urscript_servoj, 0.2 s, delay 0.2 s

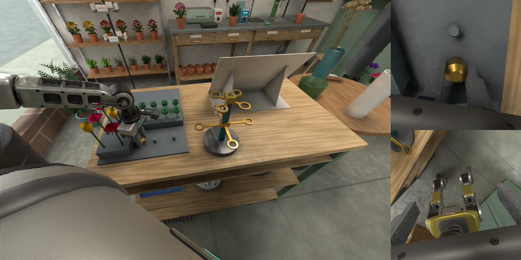R joints 144 30 -104 101 -42 97 -112, 327 -96 422, 0 0 -100, 0 -100 0, 110. L joints 83 91 -109 118 -103 67 -40, 303 407 34, 0 0 -100, -94 -35 0, 28. Torso joints 473. Base. Head 30 48. Camera 108 39 484, 58 33 -74, 50 -87 0
servoj([2.5207, 0.5270, -1.8067, 1.7637, -0.7292, 1.6920, -1.9513]) # right
rq_move(0) # right
servoj([1.4474, 1.5827, -1.9010, 2.0535, -1.7927, 1.1723, -0.7019]) # left
rq_move(190) # left
set_torso([0.473])
set_base([0.000, 0.000, 0.0000])
set_head([0.5229, 0.8380])

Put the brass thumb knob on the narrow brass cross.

servoj([1.5369, 1.5553, -1.7586, 2.1291, -1.6919, 1.3817, -0.4824]) # left
rq_move(255) # left
